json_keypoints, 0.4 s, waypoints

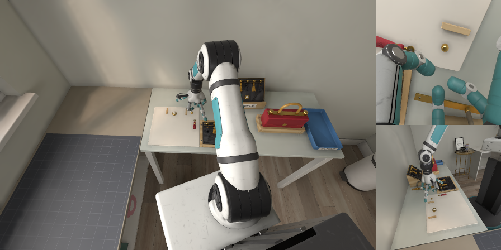R 651 -117 76, 0 0 -100, 48 -88 0, 26, tips 0 -21 133, 113 -37 129, 12 17 133, -13 17 132, -110 -36 132. Camera 10 162 924, 52 -19 -83, -34 -94 0
{"arm": {"points": [651.5, -116.8, 196.5, 640.1, -97.1, 76.5, 661.9, -137.3, 76.5], "thumb": [0.0, -20.7, 133.0], "index": [113.1, -36.9, 128.9], "middle": [12.5, 16.6, 133.1], "ring": [-12.6, 16.9, 132.3], "little": [-110.4, -35.6, 131.5]}}

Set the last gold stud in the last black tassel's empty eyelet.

{"arm": {"points": [665.5, -102.5, 167.1, 658.2, -80.6, 47.0, 671.9, -124.8, 47.1], "index": [113.4, -37.1, 128.6], "middle": [13.1, 16.7, 133.2], "ring": [-12.7, 17.0, 132.3], "little": [-113.2, -36.7, 128.6]}}
